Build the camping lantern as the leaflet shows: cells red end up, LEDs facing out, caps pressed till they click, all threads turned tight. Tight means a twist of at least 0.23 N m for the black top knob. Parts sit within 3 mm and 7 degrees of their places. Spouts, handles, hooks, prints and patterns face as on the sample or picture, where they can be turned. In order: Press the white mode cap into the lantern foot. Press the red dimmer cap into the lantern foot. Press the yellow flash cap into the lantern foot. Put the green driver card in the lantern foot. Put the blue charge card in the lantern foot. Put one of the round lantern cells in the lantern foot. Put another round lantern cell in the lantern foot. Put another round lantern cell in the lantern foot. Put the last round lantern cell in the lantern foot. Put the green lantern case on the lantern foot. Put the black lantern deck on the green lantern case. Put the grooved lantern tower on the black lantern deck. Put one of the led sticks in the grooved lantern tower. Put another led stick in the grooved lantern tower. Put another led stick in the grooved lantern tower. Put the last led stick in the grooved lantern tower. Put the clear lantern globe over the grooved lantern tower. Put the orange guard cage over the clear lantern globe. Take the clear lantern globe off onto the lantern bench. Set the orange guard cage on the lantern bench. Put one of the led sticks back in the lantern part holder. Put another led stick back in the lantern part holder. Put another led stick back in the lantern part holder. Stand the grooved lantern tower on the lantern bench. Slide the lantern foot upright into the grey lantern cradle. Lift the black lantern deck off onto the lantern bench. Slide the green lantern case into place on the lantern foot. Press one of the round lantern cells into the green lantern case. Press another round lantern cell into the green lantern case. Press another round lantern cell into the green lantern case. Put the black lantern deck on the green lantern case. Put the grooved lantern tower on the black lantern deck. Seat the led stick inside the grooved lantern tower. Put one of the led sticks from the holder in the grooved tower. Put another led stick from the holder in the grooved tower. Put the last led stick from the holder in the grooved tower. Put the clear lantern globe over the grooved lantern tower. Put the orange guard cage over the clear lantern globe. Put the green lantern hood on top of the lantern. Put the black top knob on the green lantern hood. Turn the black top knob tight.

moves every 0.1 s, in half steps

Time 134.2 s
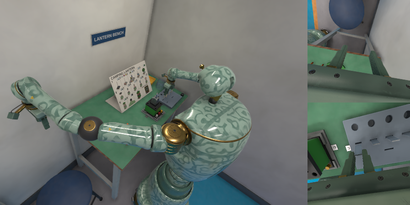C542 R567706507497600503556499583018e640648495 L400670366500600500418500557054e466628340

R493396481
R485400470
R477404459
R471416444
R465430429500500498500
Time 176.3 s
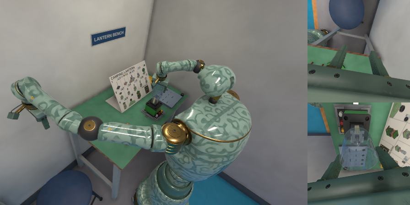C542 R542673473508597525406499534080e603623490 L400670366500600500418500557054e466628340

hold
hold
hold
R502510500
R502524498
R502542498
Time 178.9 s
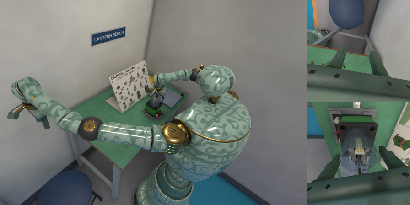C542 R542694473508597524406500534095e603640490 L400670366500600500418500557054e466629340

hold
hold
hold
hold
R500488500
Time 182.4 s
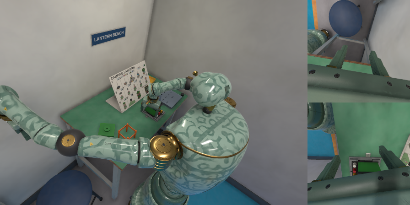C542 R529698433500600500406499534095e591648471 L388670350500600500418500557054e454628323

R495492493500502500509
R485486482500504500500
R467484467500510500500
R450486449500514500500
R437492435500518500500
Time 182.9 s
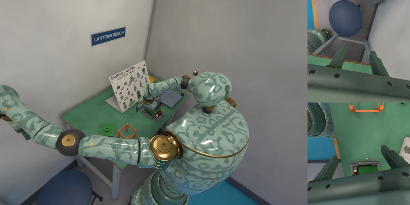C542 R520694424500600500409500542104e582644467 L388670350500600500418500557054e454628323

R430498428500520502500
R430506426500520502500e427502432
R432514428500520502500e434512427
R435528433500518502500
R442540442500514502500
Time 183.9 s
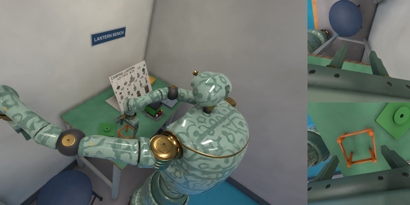C542 R498707402499600500420499560104e560650441 L388670350500600500418500557054e454628323

hold
hold
R502500500
hold
hold
R500508500
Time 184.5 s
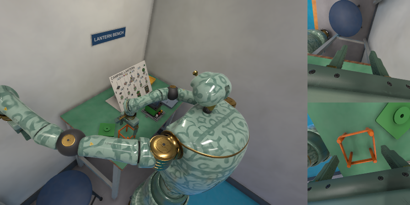C542 R498708402499600500420499560104e560650441 L388670350500600500418500557054e455628323

R502520500
R502530498
R500536498
R500534500
R502524500
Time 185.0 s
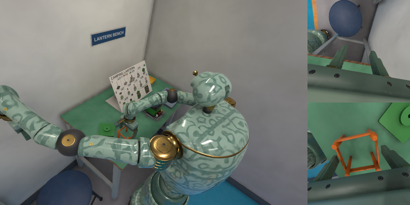C542 R498716402499600500420499560104e560655439 L388670350500600500418500557054e454628323

R502512500500502500500
hold
hold
R502500500500500500484
hold
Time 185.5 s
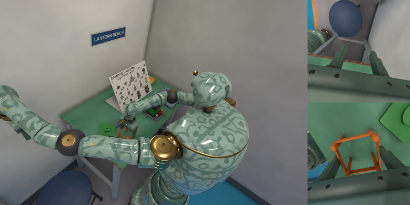C542 R498717402499600500420499561090e561656439 L388670350500600500418500557054e455628323

hold
R500498500
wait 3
R502486500
R502470500
R503444504
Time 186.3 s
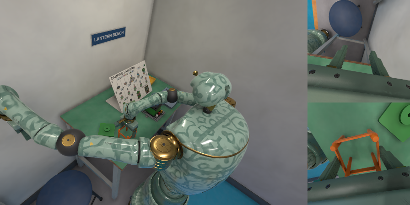C542 R498714402499600500420499561090e560654440 L388670350500600500418500557054e455628323

R505420509
R513406518
R520404527502498500500
R526408540
R533414554
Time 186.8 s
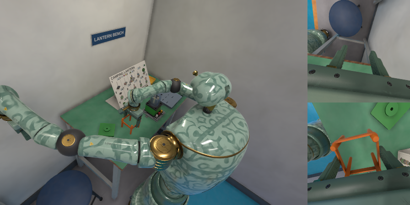C542 R502690408499600501420498560090e562639449 L388670350500600500418500557054e455628323

R540424563
R545434570e547462555
R548446578500498498500
R551456583
R554466585
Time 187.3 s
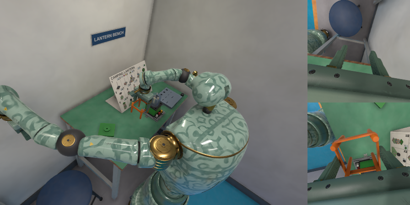C542 R514674427499600501419499559090e577628464 L388670350500600500418500557054e454628323

R554474587
R556482588500498498500
R556488590e575508539
R557494592
R554502591500498500500
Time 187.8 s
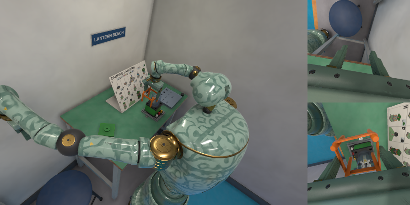C542 R529669452499600500419499558090e597628475 L388670350500600500418500557054e454628323

R554508589
R554512585
R543516566
R529524546
R514538524
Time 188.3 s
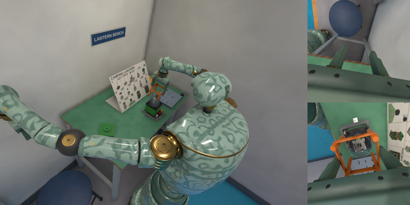C542 R541673471499600500418499558090e613633480 L388670350500600500418500557054e454628323

R505552507
R502556500
R500548498500500500500e501542496
R500532498
R500516498
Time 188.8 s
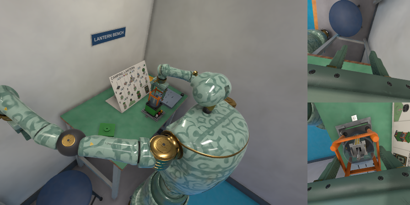C542 R542686472499600500418499558090e614643479 L388670350500600500418500557054e454629323

hold
hold
hold
R502506500
R502512500500498500500
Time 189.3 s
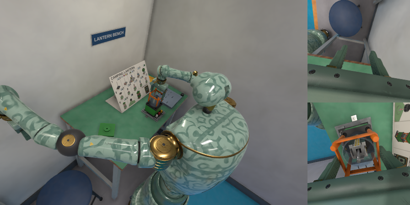C542 R542688472499600500418499558090e614644479 L388670350500600500418500557054e454628323

R502514498
R500512500
hold
hold
hold
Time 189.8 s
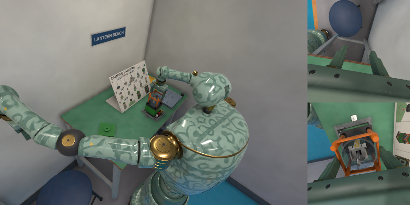C542 R542690472499600500418499557090e614646478 L388670350500600500418500557054e454628323

R502508498
R502516498
R500522500
R500524500
R500520498
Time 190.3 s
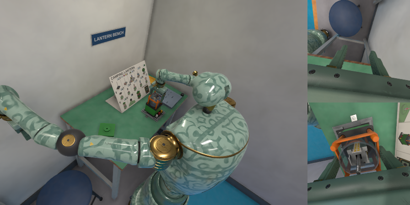C542 R542696472500600500418499557090e614649478 L388670350500600500418500557054e454628323

R500514498
hold
R502504500
hold
hold
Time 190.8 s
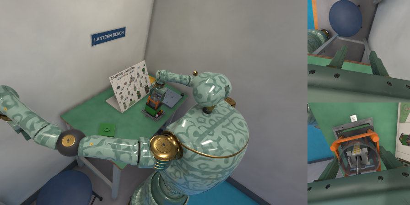C542 R542697472499600500418499557090e614650477 L388670350500600500418500557054e454628323

R502504500500502500513
hold
hold
hold
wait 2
R500486500
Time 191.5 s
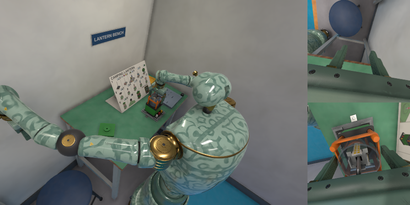C542 R542697472499600500418499558103e614650477 L388670350500600500418500557054e454628323

R502470500
R502456500
R497450496500500500460
R486460486498504502460
R467474471495512505472
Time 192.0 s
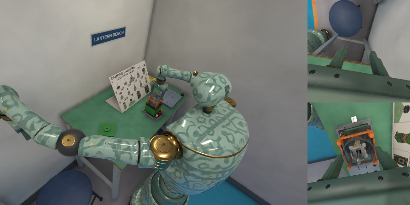C542 R541687471499600500419499559079e613643479 L388670350500600500418500557054e454628323

R444482454489518508500
R426484439487524510500
R414490430488526512500e434508480
R410494429488528514500e435516474
R412498431488528516500
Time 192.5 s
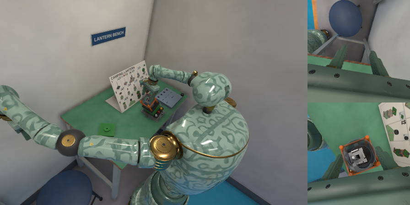C542 R523684457491599492432500573079e597643474 L388670350500600500418500557054e454628323

R412500431489528518500
R413504433491528518500
R413506433491528518500
R415512434491528518500
R417516436493526517500
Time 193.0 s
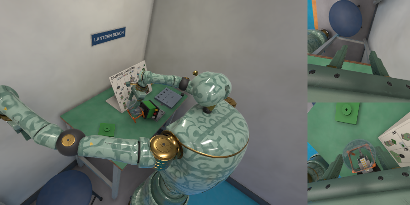C542 R496686437471595487456500590079e580647464 L388670350500600500418500557054e454628323

R417522436495526517500
R417530436495528517500
R420538440497526517500
R424546443497524517500
R432558450497522517500
